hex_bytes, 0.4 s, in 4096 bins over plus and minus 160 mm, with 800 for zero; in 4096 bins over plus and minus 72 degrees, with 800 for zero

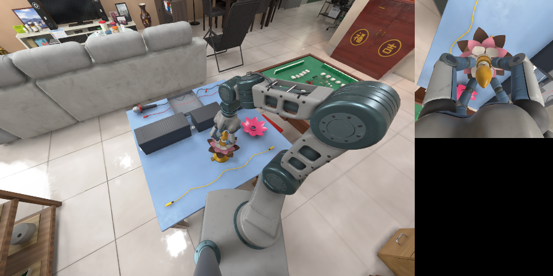R 83 545 380, 0 100 0, -36 0 93, 50, tips 0 -35 158, 34 0 157, 0 34 157, -34 0 158. Base. Head 8 56. Camera 745, 0 83 56, 100 0 0

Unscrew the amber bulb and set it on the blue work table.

7FE8007FA8017F6D52AFE800800800800800800800800800800800800800800800800800
